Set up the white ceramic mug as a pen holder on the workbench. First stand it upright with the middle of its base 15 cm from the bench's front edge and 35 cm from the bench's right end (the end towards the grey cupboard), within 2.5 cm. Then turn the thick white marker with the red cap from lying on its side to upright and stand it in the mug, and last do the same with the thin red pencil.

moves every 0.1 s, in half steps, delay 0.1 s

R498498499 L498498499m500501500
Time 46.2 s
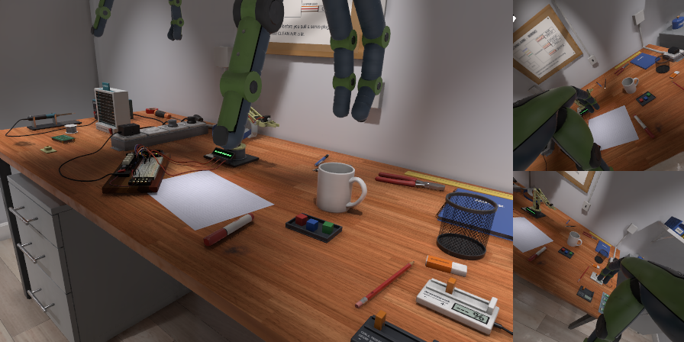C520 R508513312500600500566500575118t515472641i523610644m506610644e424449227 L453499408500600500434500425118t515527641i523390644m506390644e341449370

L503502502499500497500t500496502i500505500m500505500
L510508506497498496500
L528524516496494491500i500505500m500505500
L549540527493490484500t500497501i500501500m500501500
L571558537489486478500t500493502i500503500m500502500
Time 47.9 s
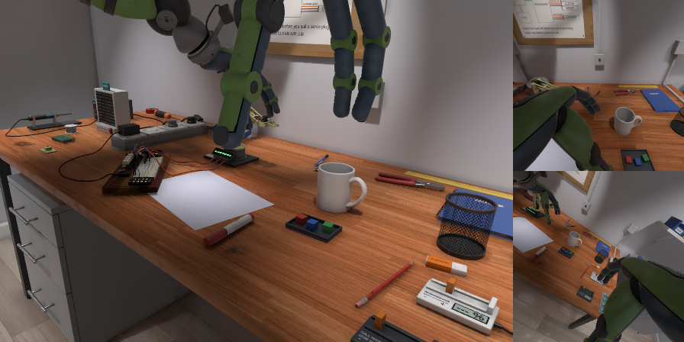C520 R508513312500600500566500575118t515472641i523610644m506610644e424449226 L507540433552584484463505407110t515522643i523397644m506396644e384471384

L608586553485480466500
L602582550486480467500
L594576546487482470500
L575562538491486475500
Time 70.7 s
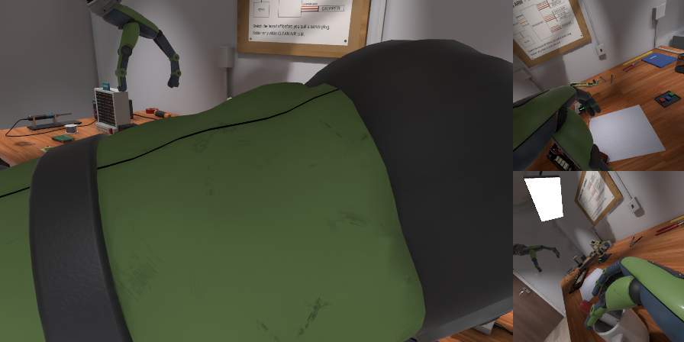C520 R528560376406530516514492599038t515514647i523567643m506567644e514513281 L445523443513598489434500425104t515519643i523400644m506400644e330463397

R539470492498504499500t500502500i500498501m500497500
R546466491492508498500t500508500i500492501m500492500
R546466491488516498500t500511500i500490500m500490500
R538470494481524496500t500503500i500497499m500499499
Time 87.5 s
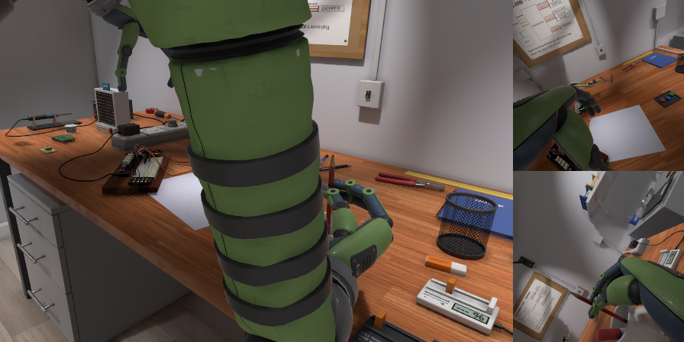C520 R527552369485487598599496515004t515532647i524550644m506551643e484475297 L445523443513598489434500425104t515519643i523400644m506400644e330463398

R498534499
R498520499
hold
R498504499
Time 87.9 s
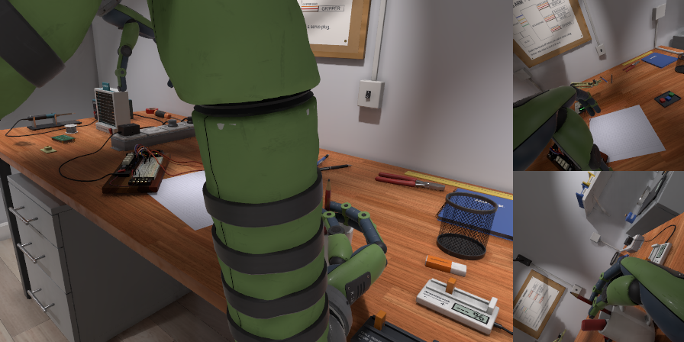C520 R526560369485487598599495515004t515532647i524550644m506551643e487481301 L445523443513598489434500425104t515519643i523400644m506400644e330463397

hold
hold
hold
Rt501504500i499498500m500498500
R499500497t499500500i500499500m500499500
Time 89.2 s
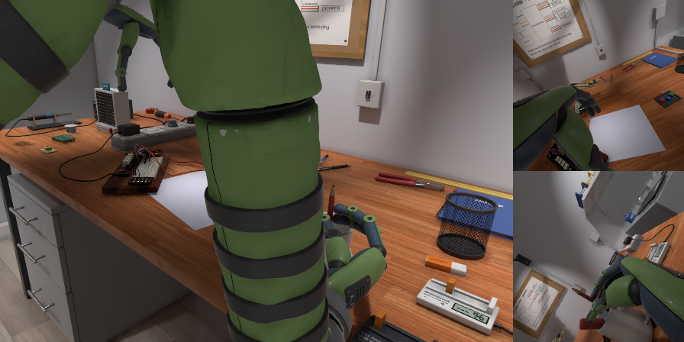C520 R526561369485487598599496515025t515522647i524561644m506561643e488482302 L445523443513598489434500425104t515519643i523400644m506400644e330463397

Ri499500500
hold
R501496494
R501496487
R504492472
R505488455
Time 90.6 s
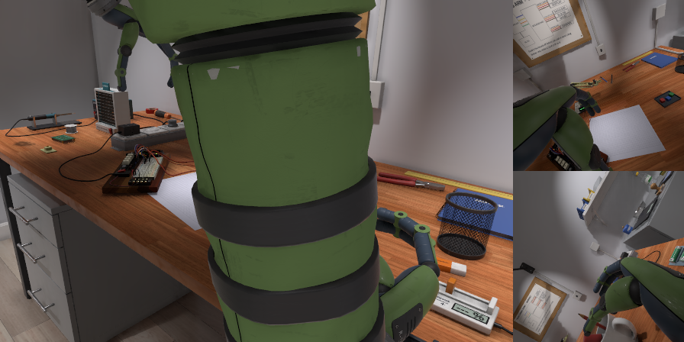C520 R530550344485487598599496514053t515507646i523575644m506575644e486472284 L445523443513598489434500425104t515519643i523400644m506400644e330463398

hold
hold
hold
hold
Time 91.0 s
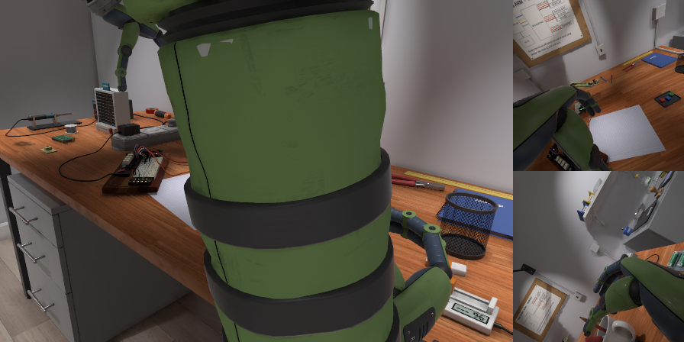C520 R531549342485487598599496514053t515507646i523575644m506575644e486471283 L445523443513598489434500425104t515519643i523400644m506400644e330463398

hold
hold
hold
hold
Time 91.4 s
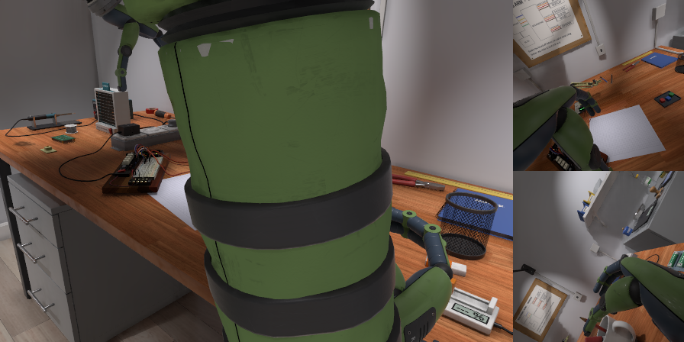C520 R531549342485487598599496514053t515507646i523575644m506575644e486471283 L445523443513598489434500425104t515519643i523400644m506400644e330463398

hold
hold
hold
hold
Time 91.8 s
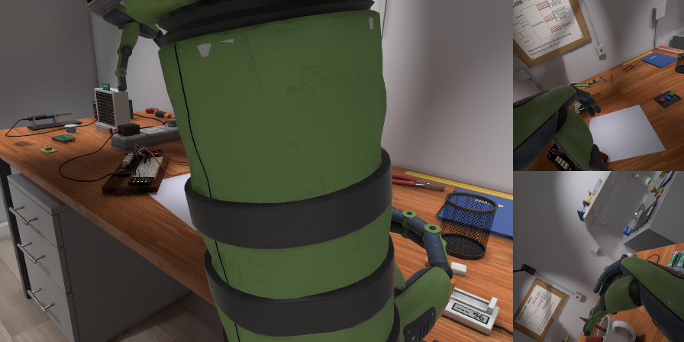C520 R531549342485487598599496514053t515507646i523575644m506575644e486471283 L445523443513598489434500425104t515519643i523400644m506400644e330463398

done
